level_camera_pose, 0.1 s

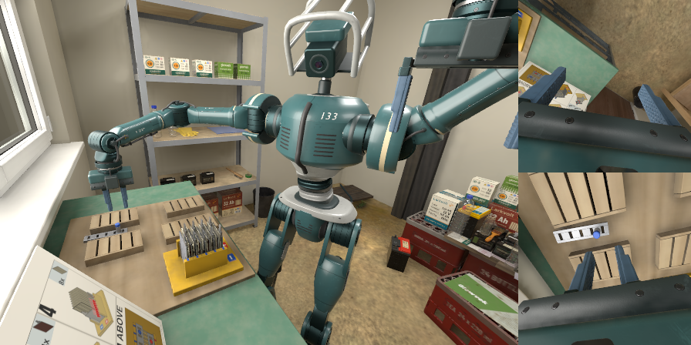R -436 386 654, 1 100 0, 86 -1 50, 32. L 245 44 295, 0 100 0, 80 0 -59, 110. Base. Camera 1350, 2 36 93, 100 -5 0
R391596413501600500586499550032 L561511324500600500580500441110 B500500500

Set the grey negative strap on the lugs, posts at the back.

R387605414500600500589500546032
